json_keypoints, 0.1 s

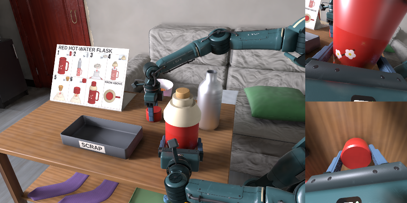R 612 -318 22, -1 1 -100, -25 -97 0, 69. L 524 -31 90, -18 -98 -6, -98 18 -1, 105. Base. Camera 620 603 596, -1 -88 -48, -100 3 -4
{"right": {"points": [612.2, -318.9, 142.3, 622.7, -275.3, 22.5, 600.3, -361.2, 22.2]}, "left": {"points": [546.4, 86.5, 97.2, 463.1, -19.8, 90.0, 585.9, -42.7, 90.8]}, "base": [0.0, 0.0, 0.000]}

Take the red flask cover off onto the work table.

{"right": {"points": [612.3, -318.8, 140.4, 626.5, -261.7, 20.6, 596.9, -374.6, 20.2]}, "left": {"points": [546.6, 86.1, 97.2, 468.0, -21.1, 90.0, 581.4, -42.2, 90.8]}}
